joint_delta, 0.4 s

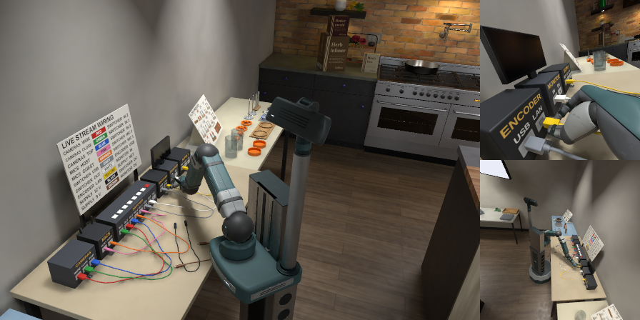R joints 93 56 93 -33 64, 65 -726 898, 51 -62 -59, -75 -66 4, 4, tips 17 33 124, 16 59 125, 7 46 62. Torso joints 647. Base. Camera 637 1005 2043, -44 -76 -48, -88 48 3

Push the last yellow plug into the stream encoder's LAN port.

R497498485538525496t502520492i503480491m500500501 B500500500
